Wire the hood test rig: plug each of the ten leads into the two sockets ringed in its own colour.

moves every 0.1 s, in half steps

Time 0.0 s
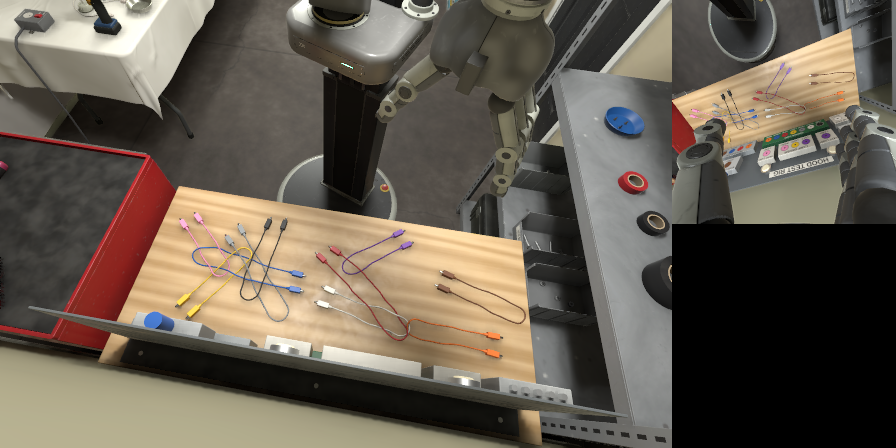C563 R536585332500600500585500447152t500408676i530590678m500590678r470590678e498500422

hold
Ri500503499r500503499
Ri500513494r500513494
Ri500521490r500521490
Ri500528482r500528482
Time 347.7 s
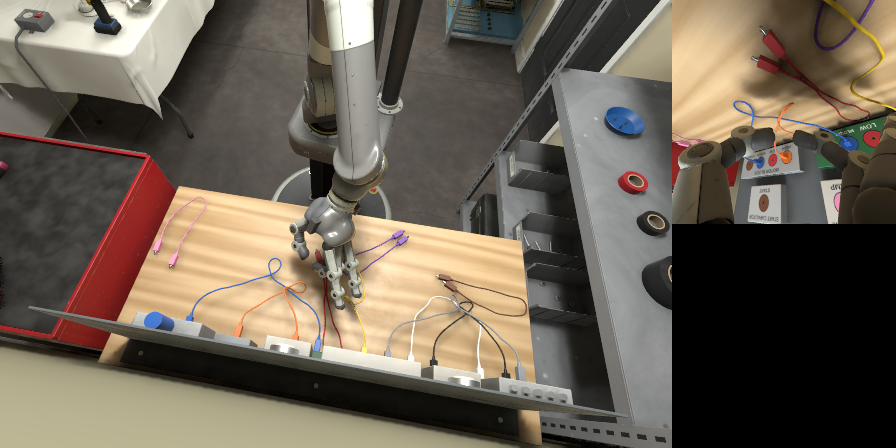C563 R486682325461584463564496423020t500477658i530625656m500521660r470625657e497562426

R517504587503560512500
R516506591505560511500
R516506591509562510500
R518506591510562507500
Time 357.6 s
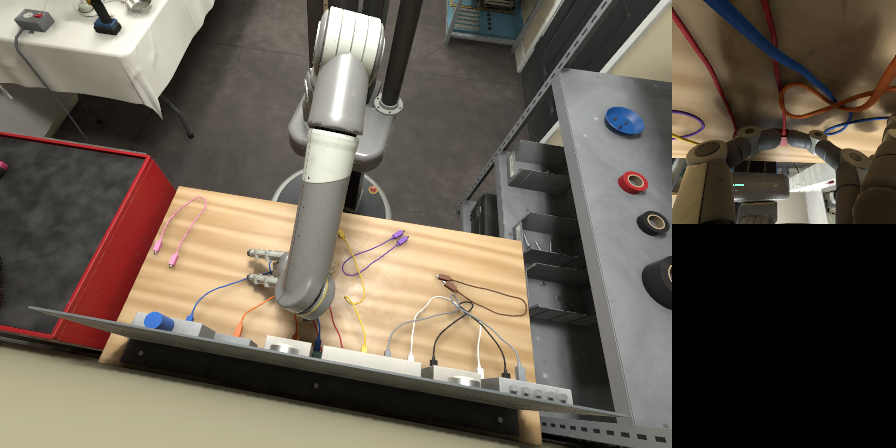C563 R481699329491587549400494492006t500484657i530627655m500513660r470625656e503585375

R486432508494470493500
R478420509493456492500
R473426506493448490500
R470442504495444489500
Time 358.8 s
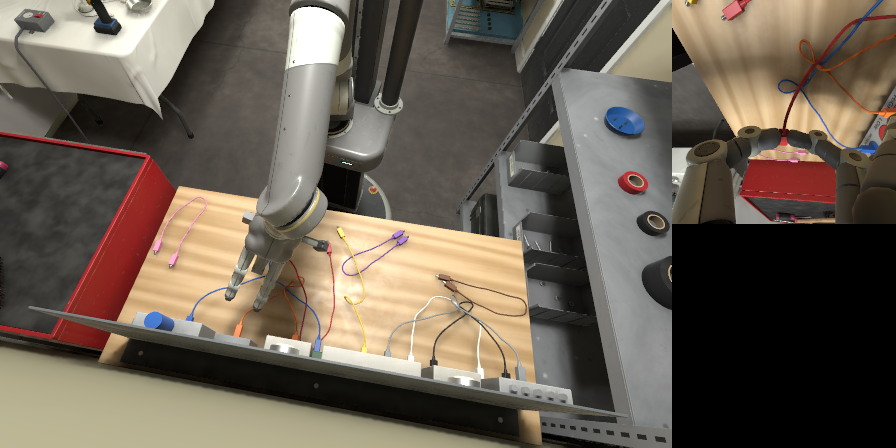C563 R462672327470595514476507403006t500484657i530627655m500513660r470625656e495567407

R469490488497442497500
R471494487497442497500
R470498484497442497500
R470500482498442499500
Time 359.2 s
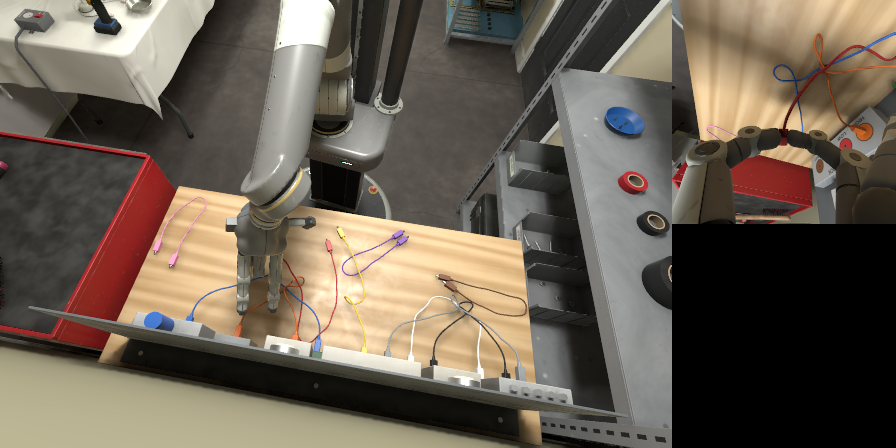C563 R455671324470595498522505402006t500484657i530627655m500513660r470625656e493565413

R470502484498442499500
R472504483496442499500
R472504483496440499500
R472506483494440502500
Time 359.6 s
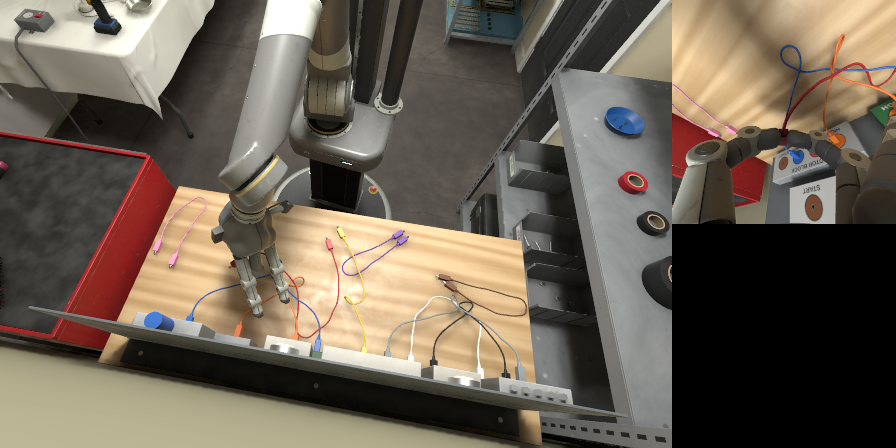C563 R449671319475595483563502422006t500484657i530627655m500513660r470625656e492564417

R471508486493442504500
R473510487493442506500
R474514489490444509500
R475518486486446510500
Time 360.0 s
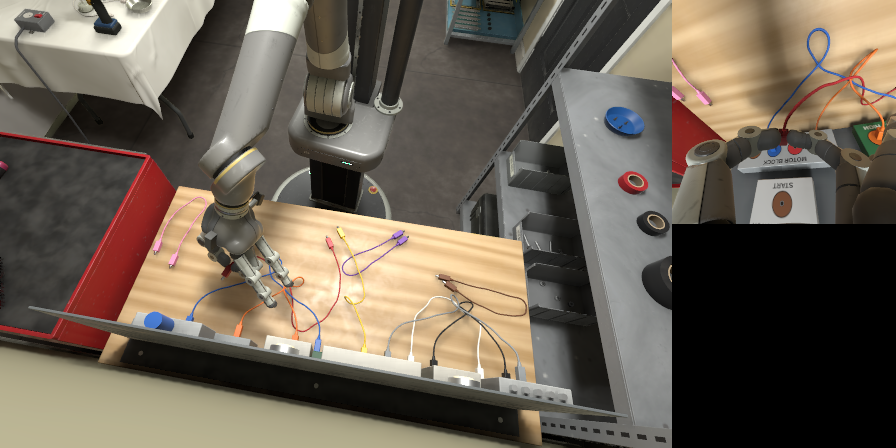C563 R443674316481593467590503456006t500484657i530627655m500513660r470625656e490564419

R478526475486450508500
R477532463485456506500
R477540450487466506500
R479546435489478505500
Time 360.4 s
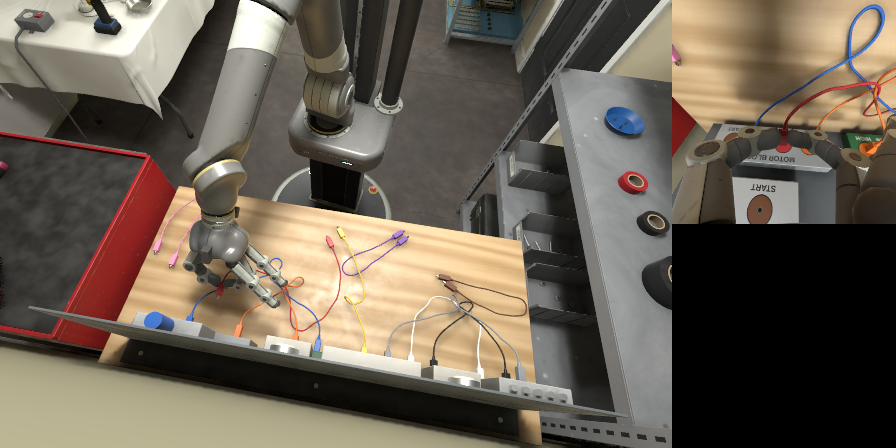C563 R438682306488588454599505484006t500484657i530627655m500513660r470625656e485565413

R485544434492486502500
R490536443
R496522464498498501500
Re499506482
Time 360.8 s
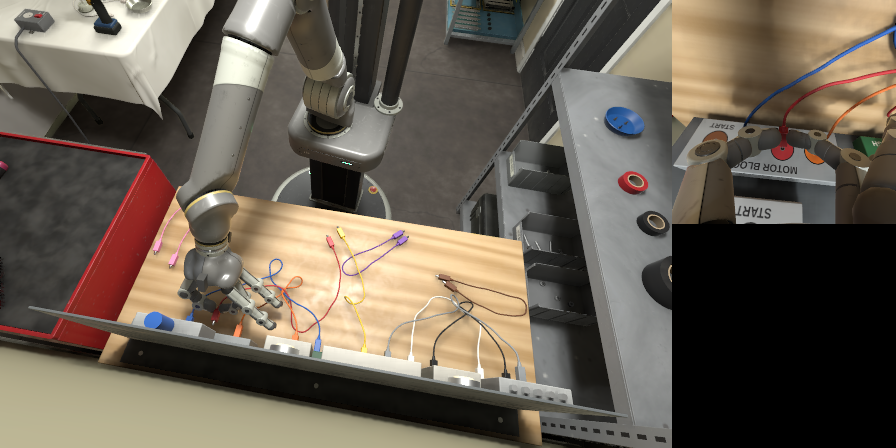C563 R436689296490587452599505489005t500484658i530627655m500513660r470625656e478570401

hold
R500500500
hold
hold
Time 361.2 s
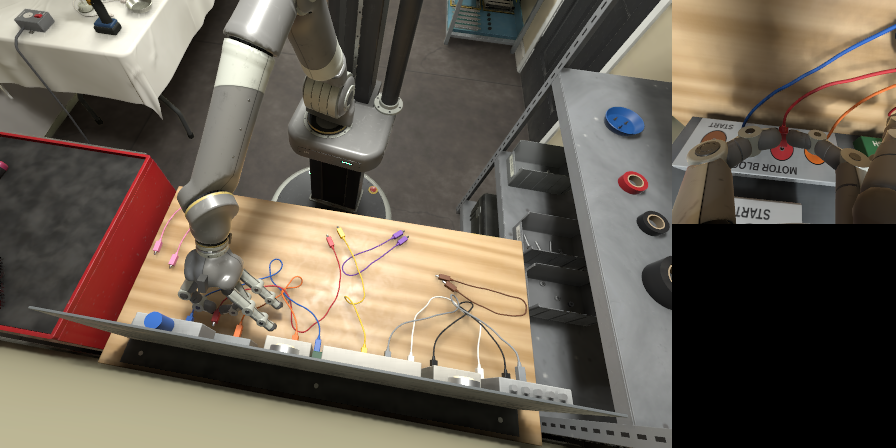C563 R436689296490587451599505488005t500484658i530627655m500513660r470625656e478570401

hold
hold
hold
R501498496506498498500
R500498492513498496500
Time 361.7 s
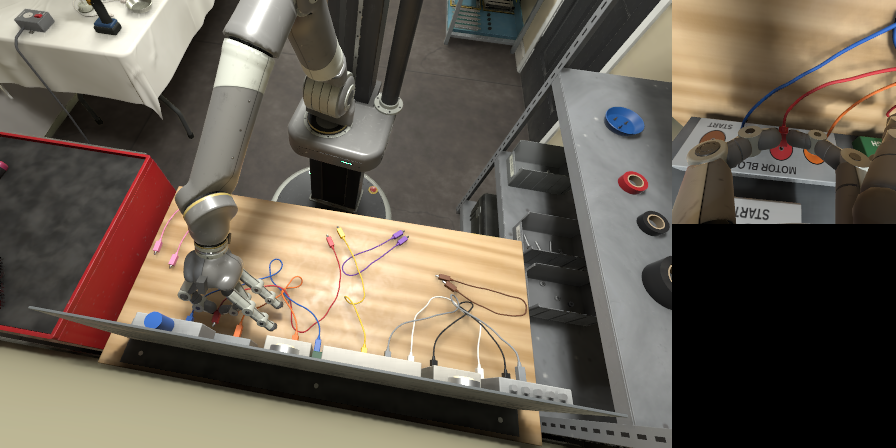C563 R437688295491588454599505490005t500484658i530627655m500513660r470625656e478570400

R496498487520498496500
R496498485522500496500
R496498487520500496500
R497498490516500497500
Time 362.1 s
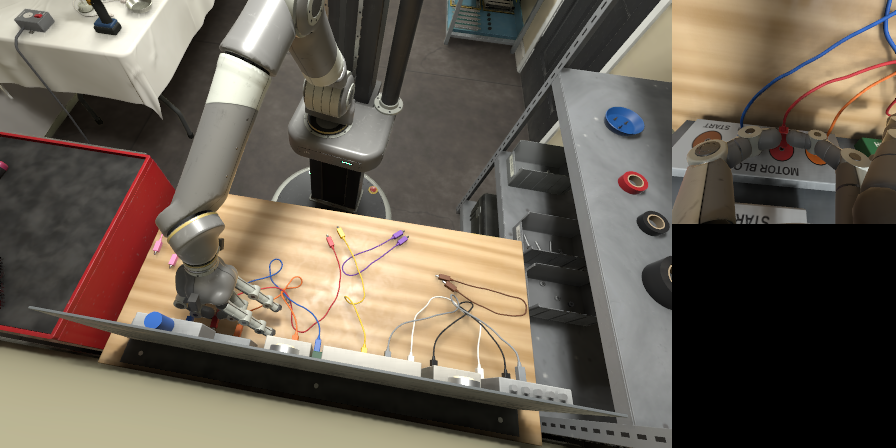C563 R436688293494594468600503491005t500484658i530627655m500513660r470625656e479574392

R498498494
hold
R498498501500500500500
hold
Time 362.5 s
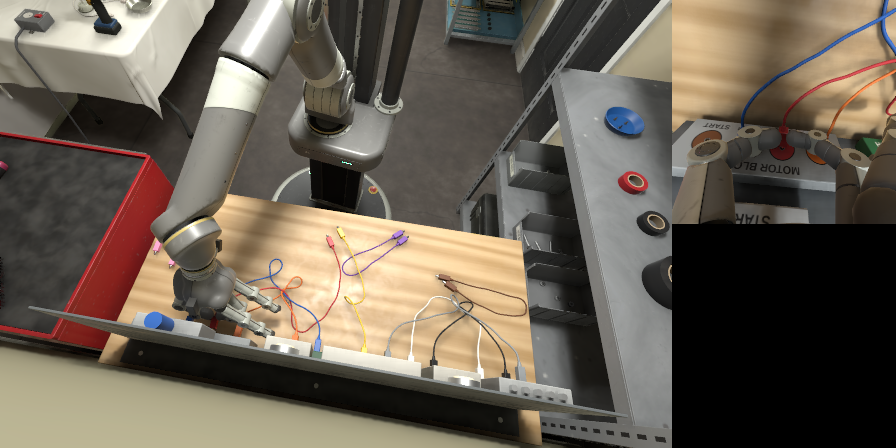C563 R436688292494595470600503491005t500484658i530627655m500513660r470625656e479575390

R500500500
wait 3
R499500498
R498500494
R499500490
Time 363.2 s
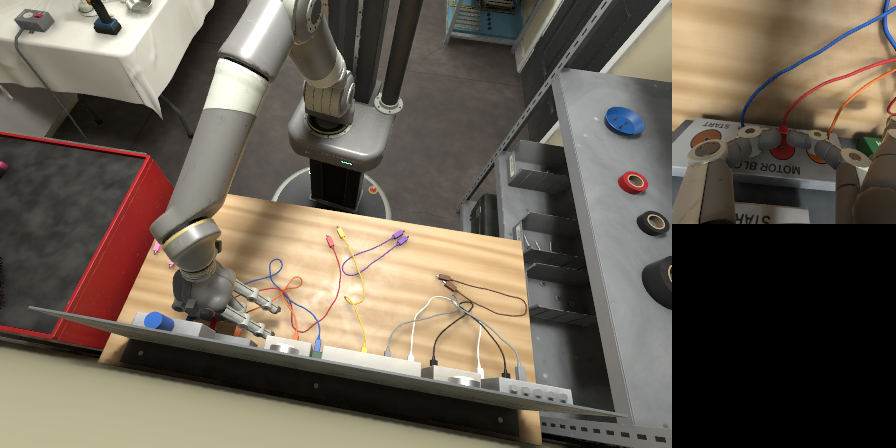C563 R435688291494595470600503491005t500484658i530627655m500513660r470625656e478575390

R499500490
R499500490
R499500488
hold
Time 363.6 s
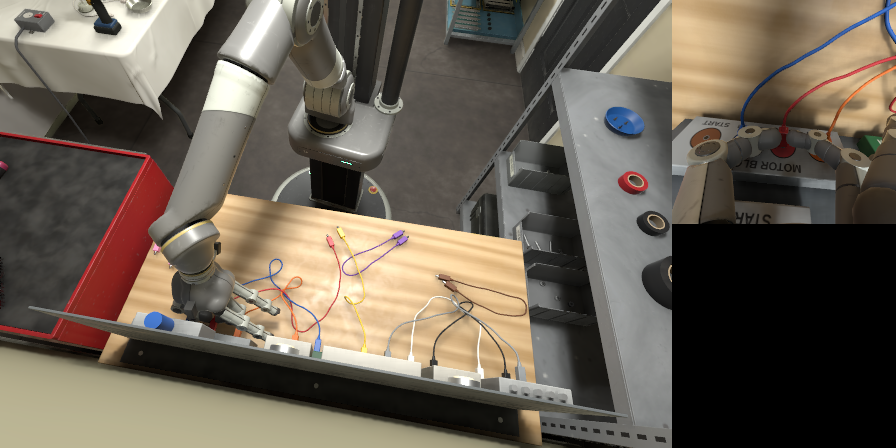C563 R435688291494595470599503490005t500484658i530627655m500513660r470625656e478576389

hold
R499500498
R501498502
R501498504
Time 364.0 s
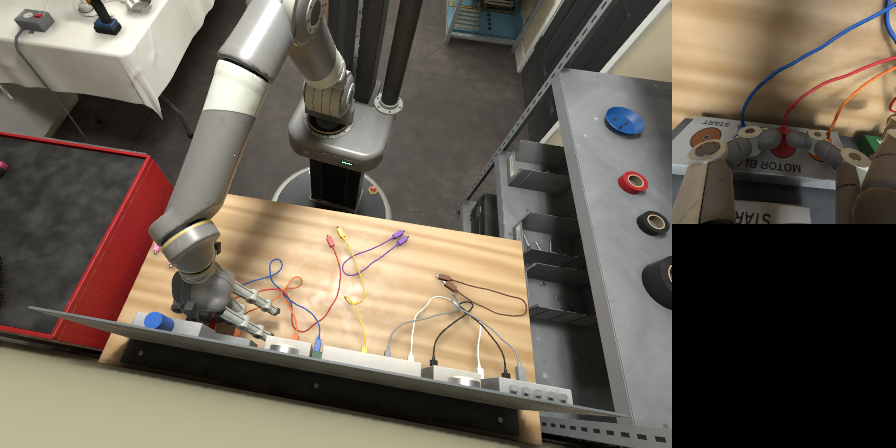C563 R435688291494595470600503491005t500484658i530627655m500513660r470625656e478576390

hold
R500498500
R499498496
R500498494
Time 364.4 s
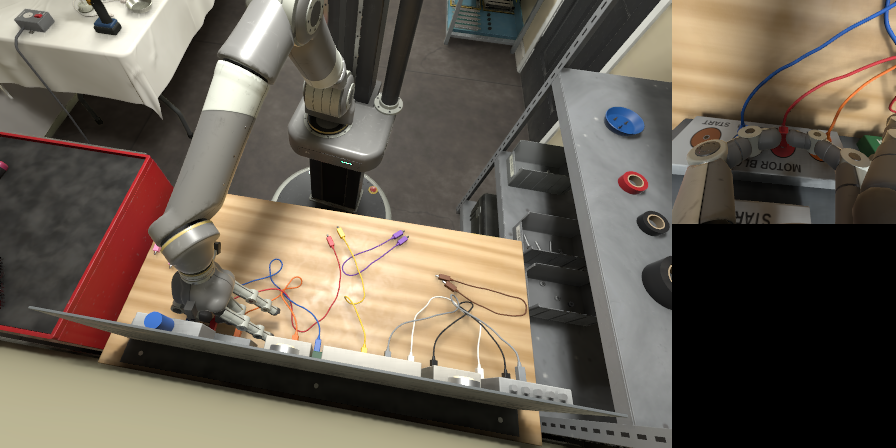C563 R435688291494595470600503491005t500484659i530627655m500513660r470625656e478576389

R500498492
hold
hold
hold
R500500492502502499500
